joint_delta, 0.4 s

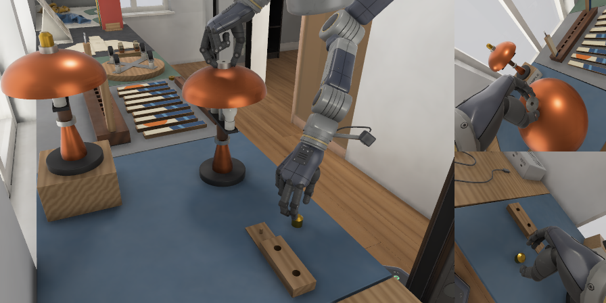R joints -12 38 -87 62 18 -37 36, 341 199 835, 0 0 -100, 51 86 0, 48, tips 15 15 124, 24 79 126, 6 78 125, -10 40 66, -21 39 60. L joints 15 79 -91 87 41 -86 86, 549 26 1101, 0 0 -100, -98 -21 0, 28, tips 16 -24 124, 24 -67 126, 6 -67 125, -10 -43 56, -22 -41 51. Torso joints 750. Base. Camera 379 851 1348, 16 -85 -51, -98 -19 0

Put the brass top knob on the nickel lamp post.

R500500500500500500500499t500500500i500500500r500500499l500500500 L508496494508487510503485t501480495i498512496m500509497r500500500l500500500 B500500500
